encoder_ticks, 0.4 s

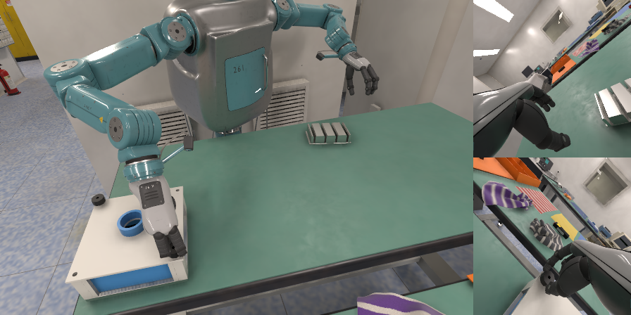R joints 38 83 -33 93 59 -56 43, 504 -566 107, 0 0 -100, 89 -46 0, 6, tips 3 31 125, 26 59 125, 6 45 69. L joints 53 79 -61 139 26 -46 59, 461 239 132, 32 -11 -94, -88 33 -34, 61, tips 15 -9 125, 21 -85 125, 4 -85 125. Torso joints 263. Base. Camera 819 -666 503, -62 53 -57, 69 72 -8
2478,2989,1671,3108,2720,1408,2532,6,3,31,125,26,59,125,6,45,69,2654,2948,1354,3632,2342,1527,2724,61,15,-9,125,21,-85,125,4,-85,125,263,0,0,2048

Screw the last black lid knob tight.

2479,2987,1671,3109,2719,1406,2532,0,18,38,122,17,56,123,7,45,68,2654,2948,1354,3631,2342,1527,2724,61,15,-9,125,21,-85,125,4,-85,125,263,0,0,2048
